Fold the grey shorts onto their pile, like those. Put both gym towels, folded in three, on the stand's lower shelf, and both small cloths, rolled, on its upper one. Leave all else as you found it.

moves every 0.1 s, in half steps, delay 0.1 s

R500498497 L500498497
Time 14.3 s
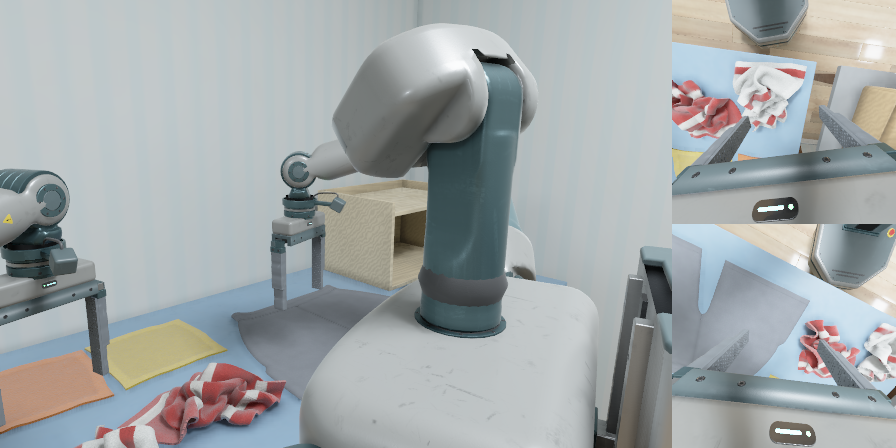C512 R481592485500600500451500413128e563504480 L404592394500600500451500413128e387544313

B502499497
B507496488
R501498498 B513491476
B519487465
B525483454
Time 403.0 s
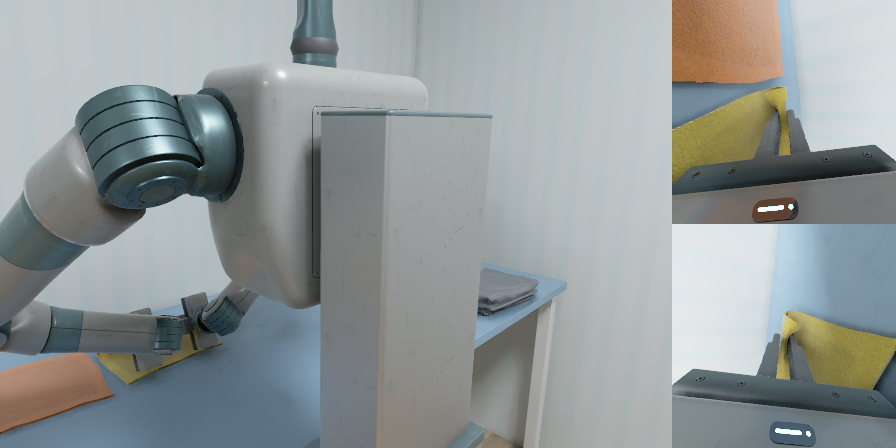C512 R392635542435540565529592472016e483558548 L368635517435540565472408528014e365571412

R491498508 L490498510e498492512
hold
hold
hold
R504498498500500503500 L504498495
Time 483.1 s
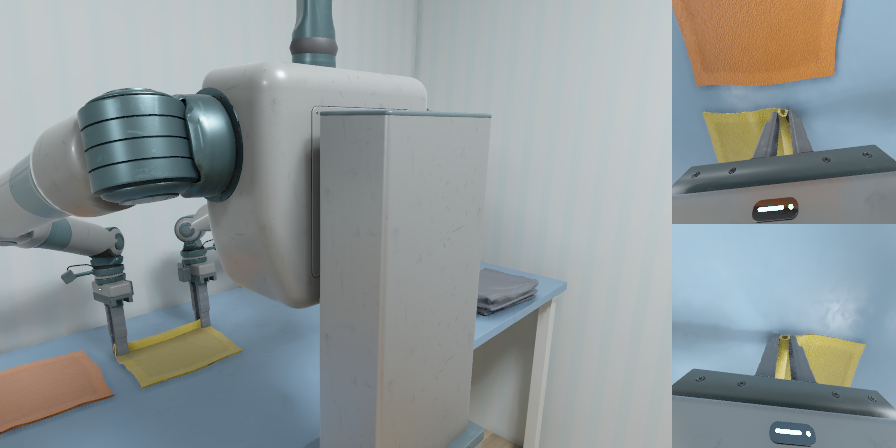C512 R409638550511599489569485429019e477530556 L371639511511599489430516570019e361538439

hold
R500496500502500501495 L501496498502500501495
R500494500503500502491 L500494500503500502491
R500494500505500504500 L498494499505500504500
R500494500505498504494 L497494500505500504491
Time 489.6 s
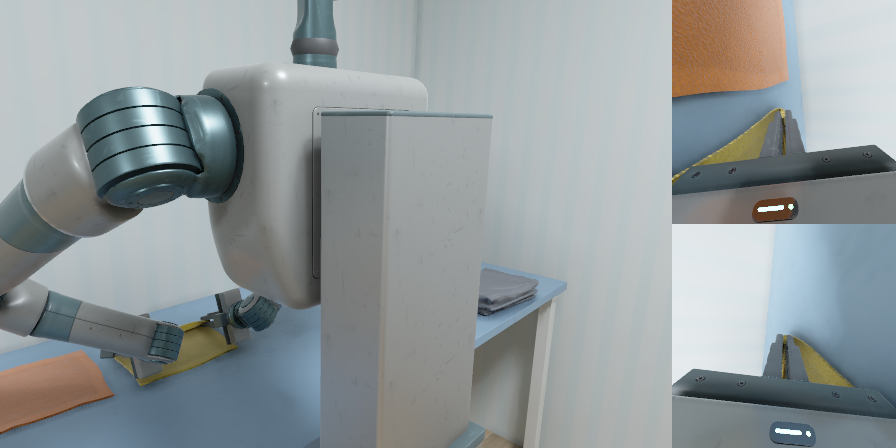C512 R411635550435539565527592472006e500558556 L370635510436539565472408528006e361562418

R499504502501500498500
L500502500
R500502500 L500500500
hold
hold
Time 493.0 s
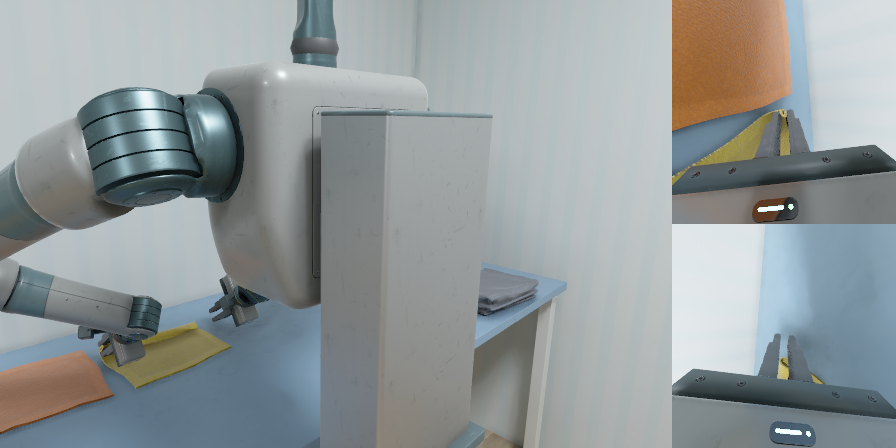C512 R416633556441555559540583461014e506545563 L364633505441555559461417539014e354551414

R483486479467500468500e463426511 L520486516467500468500
R480488477468500467500e455430505 L525488520467500468500
R479488475468500467500e449432500 L527488521467500468500
R477488474468500467500e447436496 L525488520468500467500
R476490473468500469500e443442491 L527490521468500467500
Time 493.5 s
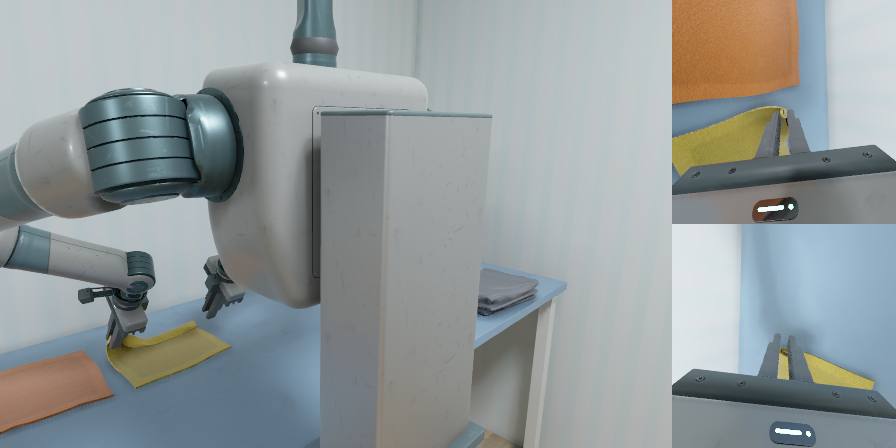C512 R412630552459581542558558443014e499530565 L368630509458581541443441558014e351538420

R477492471468500469500e442446487 L525492523469500468500
R477496471467500468500 L527496524469500468500
R476498473467500468500 L527500524469500468500
R474500474467502468500 L528500525468500467500
R474502472468502469500 L528502525468500467500
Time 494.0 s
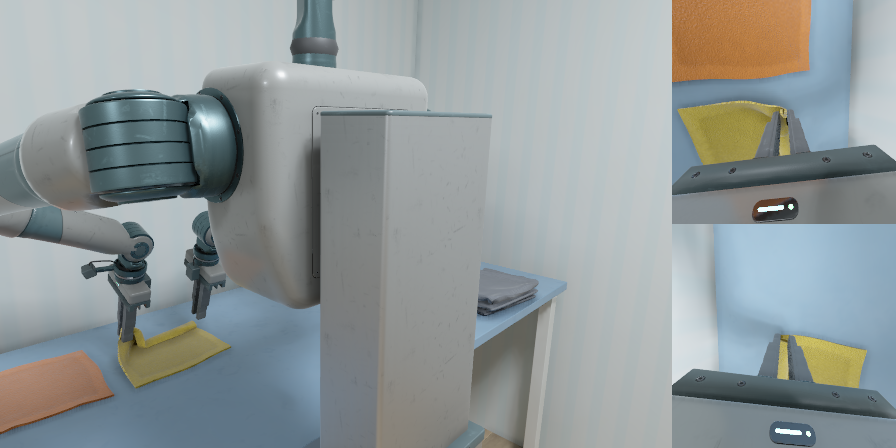C512 R406630547479596521568529433014e487520563 L373629514478595521433470568014e353529430

R474502472468500469500 L528502525468500467500
R477500471470500471500 L527500524471500469500e544510566
R485498478476500478500 L520500516479500478500e535510549
L514498508
R499498492
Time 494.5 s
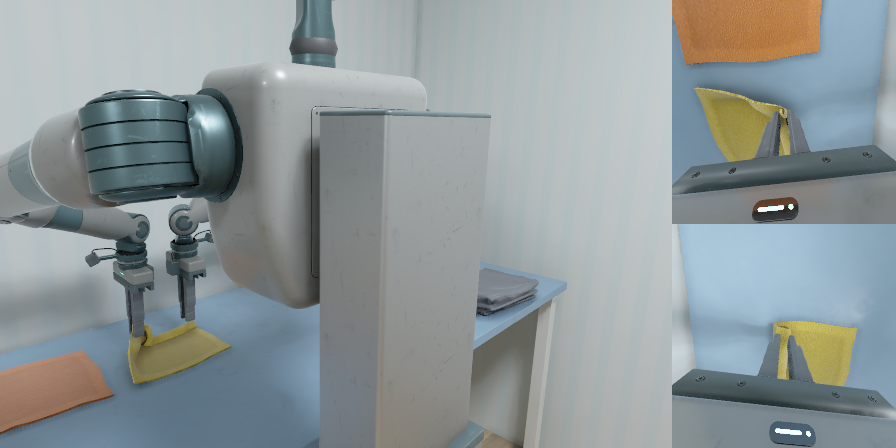C512 R401630543499600501571501429014e476521557 L378630519498600501430498571014e360529441

hold
hold
hold
hold
L493498489508500509500
L485496480519498518500
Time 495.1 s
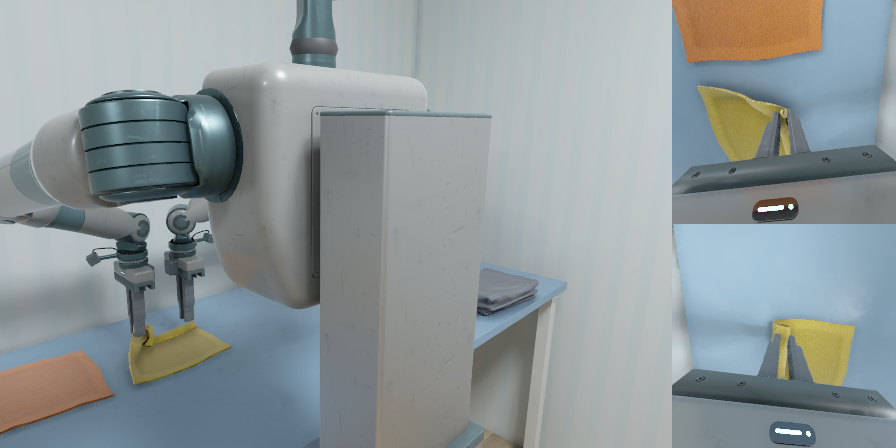C512 R401630542500600500571500429014e475522556 L378630519499600500430500571014e361529442

L478494473526500526500
L477494471530500527500
L478494473529500528500
L478496473529500528500
L480496477529500528500
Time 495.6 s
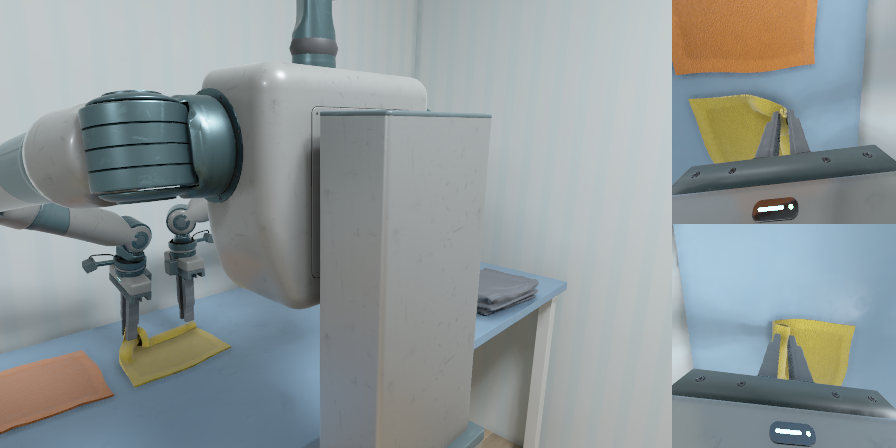C512 R401630542500600500571500429014e475522556 L374630515483597516431477569014e355527434

L480500477530500527500
L482502478530500527500e487524464
L482502478529500528500e492534465
L481502479529500528500e495540468
L483504479530500529500e499552466
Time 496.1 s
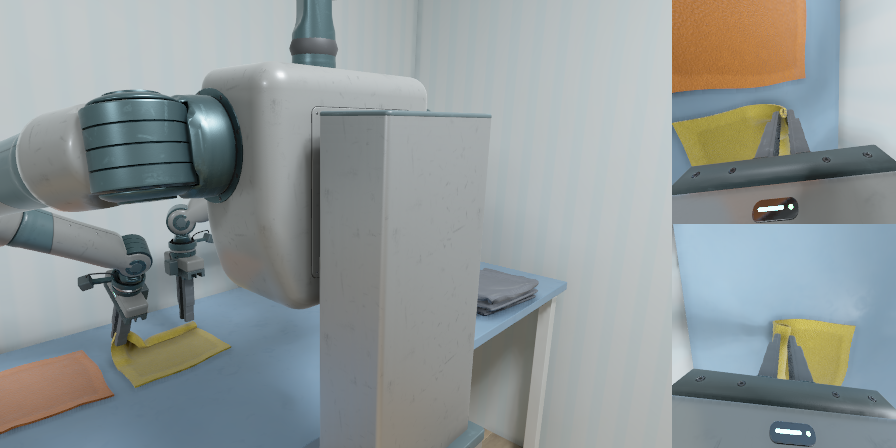C512 R401630542500600500571500429014e475522556 L369630510465587535439450561014e351531425

L482504481530500529500e502554468
L485504480530500529500e505556471
L487504484529500528500
L490508487529500528500
L490510490530500529500
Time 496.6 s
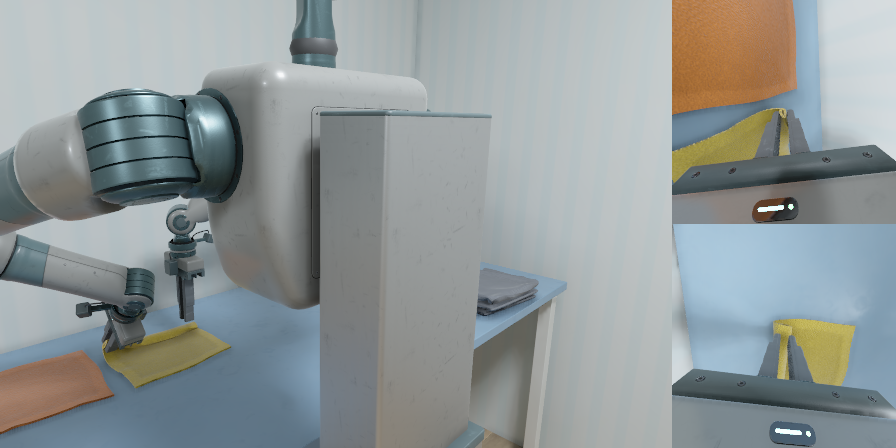C512 R401630542500600500571500429014e475522556 L366631506449569551451427548014e351541418

L493512489529500531500
L496512492529500531500
L501512493527500527500e530560498
L502508494521500519500
hold
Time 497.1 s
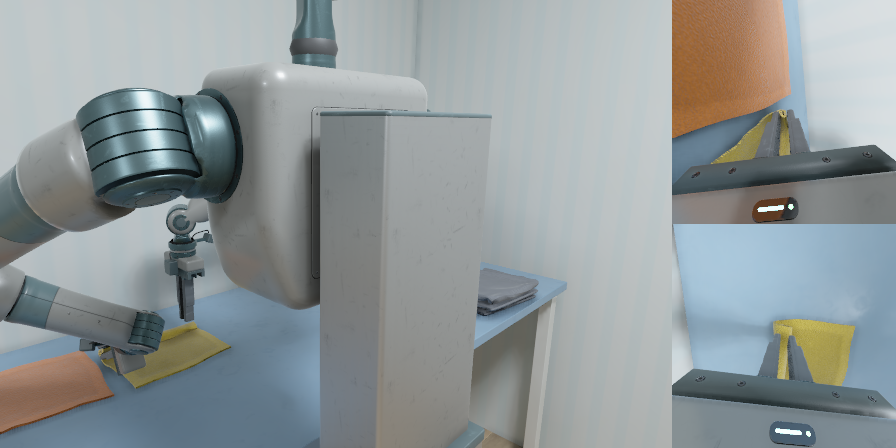C512 R401630542500600500571500429014e475522556 L364634505437545563468411532014e356555415

L501498498
hold
hold
L501496498500500500506
L500492497500500500513
